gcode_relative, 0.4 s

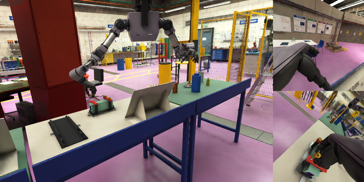R 305 -522 169, 0 1 -100, -50 87 0, 17, tips 16 32 124, 22 64 125, 5 64 125, -12 43 55, -28 41 51. L 459 262 427, 40 -63 -66, -92 -32 -24, 96, tips 15 12 123, 26 -105 124, 5 -106 125, -16 -106 122, -40 -102 103. Base. Camera 1669 -280 569, -95 11 -28, 12 99 -4

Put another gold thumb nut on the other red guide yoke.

T1 G91 G1 X-3.0 Y0.6 Z-18.7 A0.0 B0.0 C0.0 S2.1
